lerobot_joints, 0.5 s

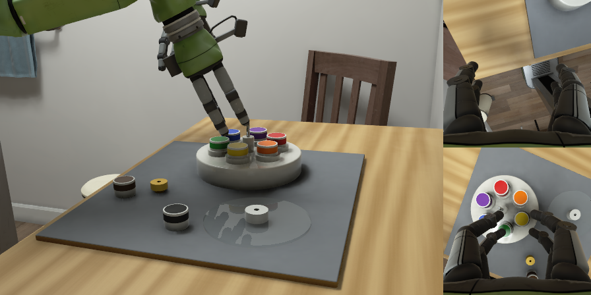R joints -29 -16 57 62 26 -94 123, 524 35 116, 38 17 -91, 40 -92 0, 43, tips 18 -30 146, 18 30 147, -18 29 146, -18 -30 147. L joints 29 -37 57 99 120 160 159, 346 302 167, 11 -12 -99, -28 -96 9, 126, tips 18 74 147, 18 -74 147, -18 -74 147, -18 74 147. Torso joints 810. Base. Camera 771 -701 311, -32 90 -30, 94 33 -3
{"right_j1.pos": -28.6, "right_j2.pos": -16.3, "right_j3.pos": 57.0, "right_j4.pos": 62.2, "right_j5.pos": 25.8, "right_j6.pos": -93.6, "right_j7.pos": 122.9, "right_grip.pos": 34, "right_thumb_x.pos": 18.4, "right_thumb_y.pos": -29.8, "right_thumb_z.pos": 146.5, "right_index_x.pos": 18.4, "right_index_y.pos": 29.5, "right_index_z.pos": 146.5, "right_middle_x.pos": -18.4, "right_middle_y.pos": 29.5, "right_middle_z.pos": 146.5, "right_ring_x.pos": -18.4, "right_ring_y.pos": -29.9, "right_ring_z.pos": 146.8, "left_j1.pos": 29.3, "left_j2.pos": -37.4, "left_j3.pos": 57.4, "left_j4.pos": 99.4, "left_j5.pos": 119.8, "left_j6.pos": 159.8, "left_j7.pos": 159.3, "left_grip.pos": 100, "left_thumb_x.pos": 18.4, "left_thumb_y.pos": 74.0, "left_thumb_z.pos": 146.6, "left_index_x.pos": 18.4, "left_index_y.pos": -74.1, "left_index_z.pos": 146.5, "left_middle_x.pos": -18.4, "left_middle_y.pos": -74.1, "left_middle_z.pos": 146.5, "left_ring_x.pos": -18.4, "left_ring_y.pos": 74.1, "left_ring_z.pos": 146.5, "t1.pos": 810.3, "forward.pos": 0.0, "left.pos": 0.0, "turn_left.pos": 0.0}

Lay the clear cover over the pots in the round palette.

{"right_j1.pos": -13.5, "right_j2.pos": -10.8, "right_j3.pos": 52.2, "right_j4.pos": 58.9, "right_j5.pos": 27.6, "right_j6.pos": -89.0, "right_j7.pos": 113.2, "right_grip.pos": 35, "right_thumb_x.pos": 18.4, "right_thumb_y.pos": -29.8, "right_thumb_z.pos": 146.4, "right_index_x.pos": 18.4, "right_index_y.pos": 29.8, "right_index_z.pos": 146.6, "right_middle_x.pos": -18.4, "right_middle_y.pos": 29.2, "right_middle_z.pos": 146.9, "right_ring_x.pos": -18.4, "right_ring_y.pos": -29.8, "right_ring_z.pos": 146.9, "left_j1.pos": 29.3, "left_j2.pos": -37.9, "left_j3.pos": 58.5, "left_j4.pos": 99.0, "left_j5.pos": 119.3, "left_j6.pos": 160.4, "left_j7.pos": 158.8, "left_grip.pos": 100, "left_thumb_x.pos": 18.4, "left_thumb_y.pos": 74.0, "left_thumb_z.pos": 146.6, "left_index_x.pos": 18.4, "left_index_y.pos": -74.1, "left_index_z.pos": 146.5, "left_middle_x.pos": -18.4, "left_middle_y.pos": -74.1, "left_middle_z.pos": 146.5, "left_ring_x.pos": -18.4, "left_ring_y.pos": 74.1, "left_ring_z.pos": 146.5, "t1.pos": 807.6, "forward.pos": -0.1, "left.pos": -0.2, "turn_left.pos": 0.0}
